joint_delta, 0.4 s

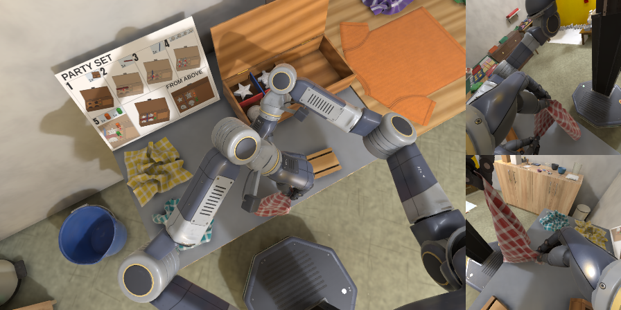R joints 12 82 -68 48 114 -102 -44, 485 -16 155, -48 -6 -88, -10 99 -1, 0, tips 14 41 126, 25 49 125, 5 50 127, -10 43 56, -22 42 51. L joints 21 97 -65 81 132 -97 -44, 360 2 285, -18 2 -98, 50 86 -8, 0, tips 15 -41 125, 24 -50 126, 7 -50 127, -10 -43 56, -22 -42 51. Torso joints 484. Base. Camera 303 173 946, 29 -14 -95, -47 -88 -1

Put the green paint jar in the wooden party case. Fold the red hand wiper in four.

R472532518457482519457501t503520492i497491497m500489495r500500500l501499501 L558494505584455586581500t502482494i497509497m498509495r500500500l500500500 B500500500
